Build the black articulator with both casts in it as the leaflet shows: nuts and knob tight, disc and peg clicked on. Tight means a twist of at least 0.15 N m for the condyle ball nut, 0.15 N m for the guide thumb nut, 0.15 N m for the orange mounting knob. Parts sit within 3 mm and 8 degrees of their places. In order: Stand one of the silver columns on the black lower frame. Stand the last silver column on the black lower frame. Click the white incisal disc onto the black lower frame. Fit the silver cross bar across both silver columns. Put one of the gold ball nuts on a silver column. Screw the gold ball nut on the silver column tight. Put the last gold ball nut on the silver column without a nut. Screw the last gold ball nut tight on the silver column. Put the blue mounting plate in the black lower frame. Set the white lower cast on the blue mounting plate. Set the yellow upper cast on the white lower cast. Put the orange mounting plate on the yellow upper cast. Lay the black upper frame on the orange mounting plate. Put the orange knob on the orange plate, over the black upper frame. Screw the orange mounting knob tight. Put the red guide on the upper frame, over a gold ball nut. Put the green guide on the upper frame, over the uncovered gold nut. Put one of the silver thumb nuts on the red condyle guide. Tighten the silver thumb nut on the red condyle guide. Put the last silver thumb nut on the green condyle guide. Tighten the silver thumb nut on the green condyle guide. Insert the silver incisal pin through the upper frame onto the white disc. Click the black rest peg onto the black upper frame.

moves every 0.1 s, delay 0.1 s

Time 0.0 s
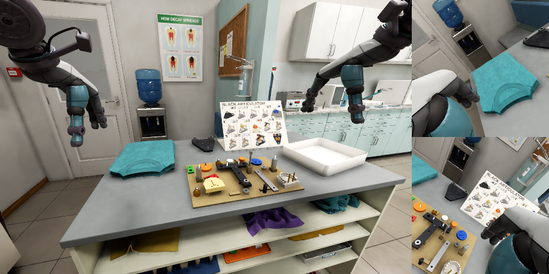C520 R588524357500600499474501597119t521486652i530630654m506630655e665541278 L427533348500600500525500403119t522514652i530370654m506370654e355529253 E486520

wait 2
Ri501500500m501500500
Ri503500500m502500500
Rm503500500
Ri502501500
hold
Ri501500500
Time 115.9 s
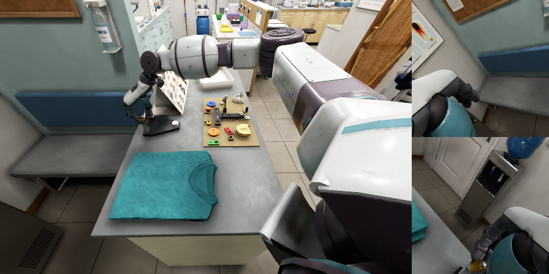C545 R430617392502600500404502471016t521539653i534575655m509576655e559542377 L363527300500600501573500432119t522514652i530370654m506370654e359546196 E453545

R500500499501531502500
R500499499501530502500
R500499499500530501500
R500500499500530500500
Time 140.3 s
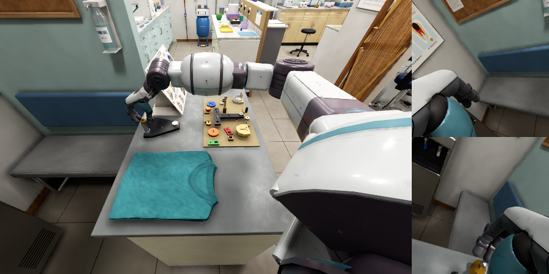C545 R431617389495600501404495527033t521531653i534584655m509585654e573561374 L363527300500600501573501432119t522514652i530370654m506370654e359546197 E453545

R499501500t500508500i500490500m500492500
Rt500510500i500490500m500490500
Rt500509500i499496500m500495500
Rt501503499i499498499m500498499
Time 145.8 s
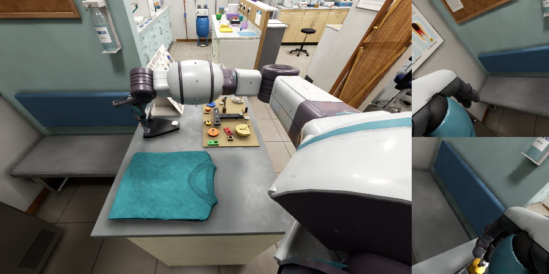C546 R431617389498600502442497581036t520528653i533584655m509586654e564566374 L363527300500600501573501432119t522514652i530370654m506370654e359546196 E453545

R501499501
R502499501499500499500t501502500
R502500501499500499500
hold
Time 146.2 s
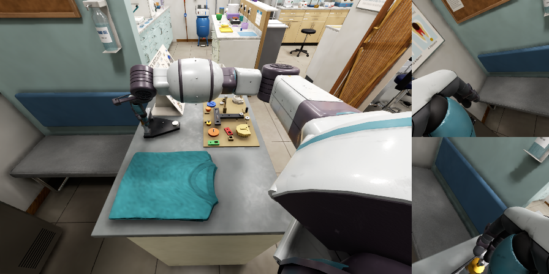C545 R432617389500600500442500581035t521530653i533585655m509585654e564565375 L363527300500600501573501432119t522514652i530370654m506370654e359546197 E453545

hold
hold
hold
hold
R500499500
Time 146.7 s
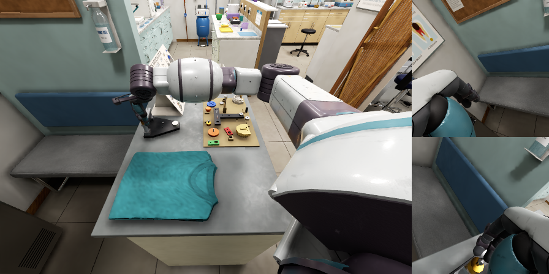C545 R432617389500600500442501581035t521531653i533585655m509585654e564565375 L363527300500600501573501432119t522514652i530370654m506370654e359546197 E453545

hold
hold
hold
R499501499501500501500
R498502498502500502500
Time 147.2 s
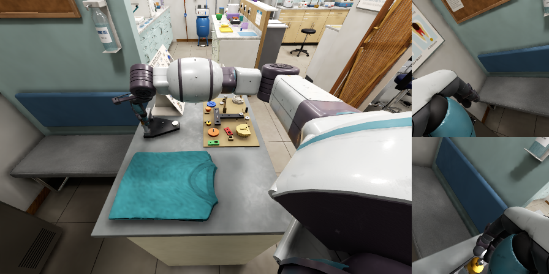C545 R432617389500600500442500581035t521531653i533585655m509585654e564565375 L363527300500600501573501432119t522514652i530370654m506370654e359546196 E453545

R498502497503500502500
R498502498503500502500
hold
hold
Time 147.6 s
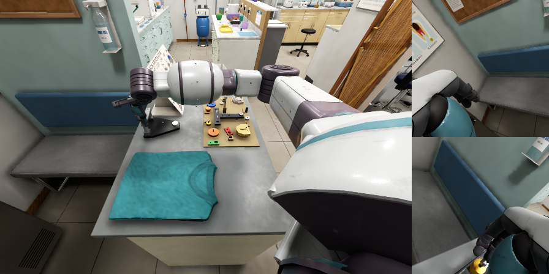C545 R431618389497600504442496581035t521531653i533585655m509585654e564566375 L363527300500600501573501432119t522514652i530370654m506370654e359546196 E453545

hold
Rt500503500i500496500m500497500
Rt500507500i500493500m500493500
Rt500510500i500490500m500490500
Rt500511500i500494500m500489500
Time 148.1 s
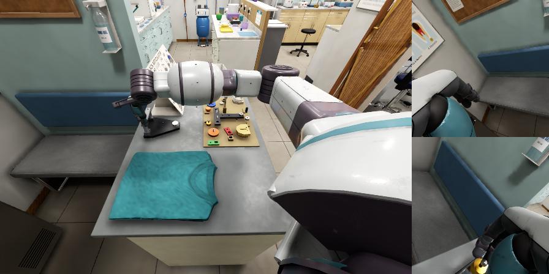C545 R431618389497600504442495581025t521535653i533580655m509581655e564566374 L363527300500600501573501432119t522514652i530370654m506370654e359546196 E453545

Rt500504500i500494500m500498500
Rt501505498i500497499m500498498
Rt502516495i499492497m500493496
Rt503526490i498487495m499488494
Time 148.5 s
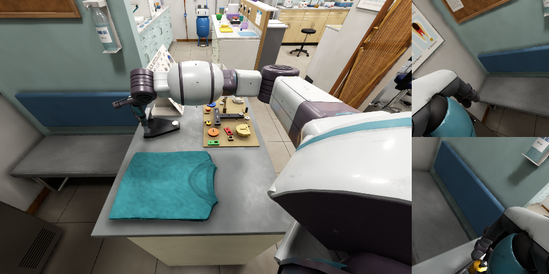C545 R431618389497600504442495581018t521539653i534576655m509577655e564566374 L363527300500600501573501432119t522514652i530370654m506370654e359546196 E453545

R500500499500502501500t502520493i498490496m499490496
R500500500500505501500t502518494m500491496
R500500500500509500500
R499500500500511500500
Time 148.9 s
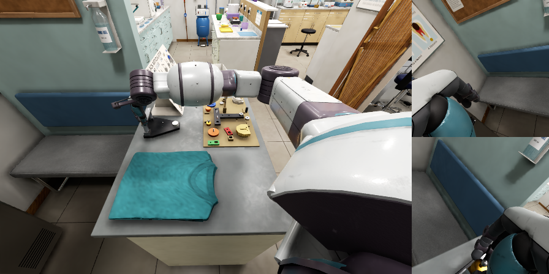C545 R431618389497600504445495584016t521540653i534576654m509576654e564567374 L363527300500600501573501432119t522514652i530370654m506370654e359546196 E453545

R499500499500511500500t502519494
R500499499500510500500t503521493i498490497m499489496
R500499500500507499500t505523492i498489496m499488495
R500500500501504499500t506526491i498487496m499486494
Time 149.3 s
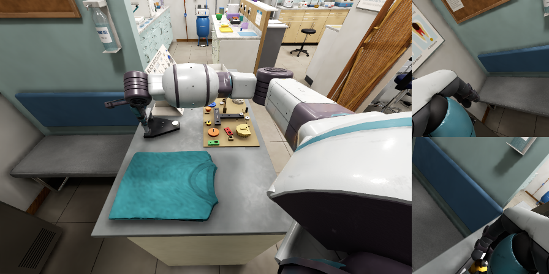C545 R431618388497600504458495591016t519540652i534575654m509577654e560568374 L363527300500600501573500432119t522514652i530370654m506370654e359546196 E453545

hold
hold
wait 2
R501500500499504500500t507526491e497497501
R501500500499507500500
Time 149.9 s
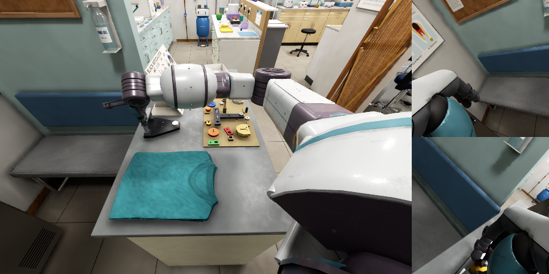C545 R431618388498600505460495591015t519540652i534574654m509577654e559568374 L363527300500600501573501432119t522514652i530370654m506370654e359546196 E453545

R501500501500509500500
R501500501500509500500t508526490
hold
R501500500
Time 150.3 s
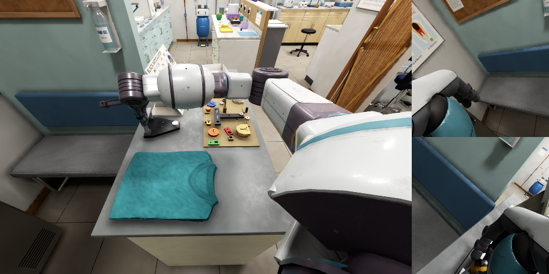C545 R431618389498600504469495595015t518541652i535574654m509577654e556568375 L363527300500600501573501432119t522514652i530370654m506370654e359546197 E453545

hold
Rt510526491
hold
hold
R501500501500506500500
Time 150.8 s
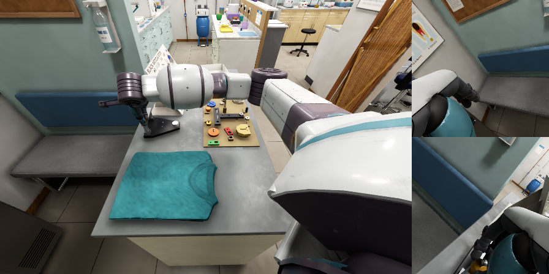C545 R431618389498600504470495595015t520541652i535574654m509577654e556568375 L363527300500600501573501432119t522514652i530370654m506370654e359546196 E453545

R502500501500510500500
R502500501500508500500
hold
hold
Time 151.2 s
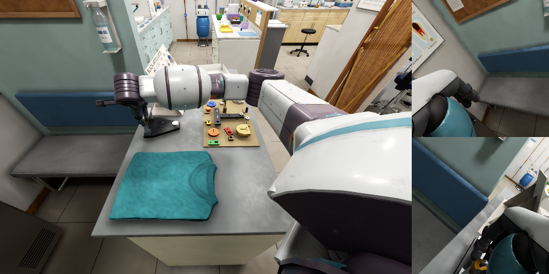C545 R431618389498600504478495598015t522541653i535574654m509577654e554569375 L363527300500600501573500432119t522514652i530370654m506370654e359546197 E453545

R502500501
hold
hold
R500500500500500500500
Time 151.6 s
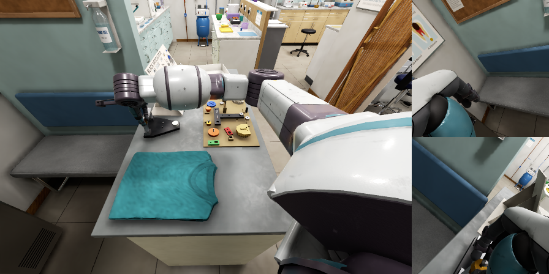C545 R431618389498600504479495598015t522541653i535574654m509577654e554569375 L363527300500600501573501432119t522514652i530370654m506370654e359546197 E453545

hold
hold
hold
R500500500500500500500
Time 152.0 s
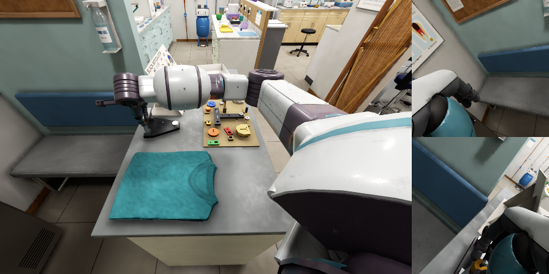C545 R431618388498600504478495597015t522541653i535574654m509577654e553569375 L363527300500600501573501432119t522514652i530370654m506370654e359546196 E453545

hold
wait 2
Rt505524492
R501500500500501500500t502512496i498494498m499493497
R502500501500502499500t500499500i500501500m500499500
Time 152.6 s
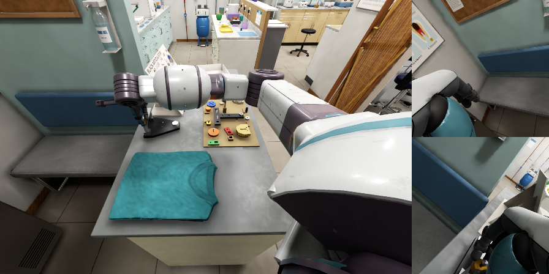C545 R431618388498600504478495597014t523541653i535574654m509577654e554569375 L363527300500600501573501432119t522514652i530370654m506370654e359546196 E453545

Rm500501500
hold
Rt501500500i500500499m500501500
Rt500499500i500501500m500502500
Rt500495500i500505500m500505500
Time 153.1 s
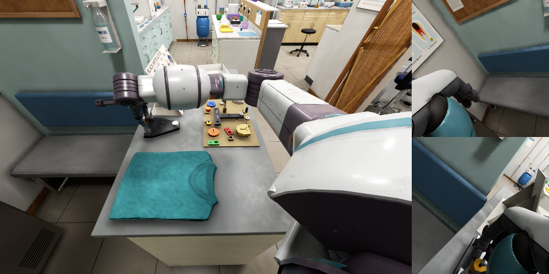C545 R431618389499600504479495598019t523538653i535577654m509579655e553569375 L363527300500600501573501432119t522514652i530370654m506370654e359546197 E453545

Rt499493500i499508500m500506500
Ri498508500m500503500
Rt499498500i499503500m500501500
Ri499500500
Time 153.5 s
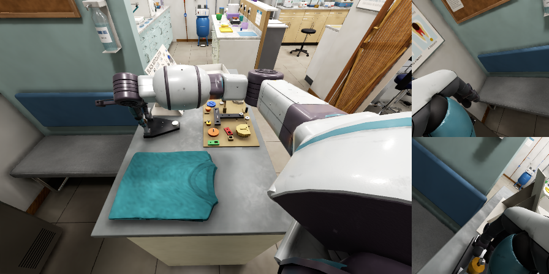C545 R431618389499600504479495598032t522532653i534584654m509584655e553569375 L363527300500600501573501432119t522514652i530370654m506370654e359546196 E453545

R500499500
hold
hold
hold
